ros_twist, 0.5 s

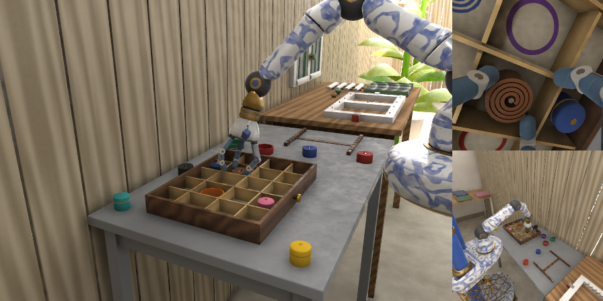R 626 -46 49, 23 20 -95, 93 -35 15, 61, tips 0 -39 147, 31 18 146, -35 20 147. Base. Camera 402 977 458, 22 -92 -32, -97 -23 -2

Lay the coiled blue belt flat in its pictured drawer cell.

twist: {linear: {x: -0.010, y: -0.014, z: 0.048}, angular: {x: 0.00, y: 0.00, z: 0.00}}
gripper: {position: 0.069}
thumb: {thumb_x: 0.000, thumb_y: -0.008, thumb_z: 0.000}
index: {index_x: 0.012, index_y: 0.005, index_z: 0.001}
middle: {middle_x: -0.008, middle_y: 0.003, middle_z: 0.000}
cmd_vel: {linear: {x: 0.000, y: 0.000}, angular: {z: 0.000}}
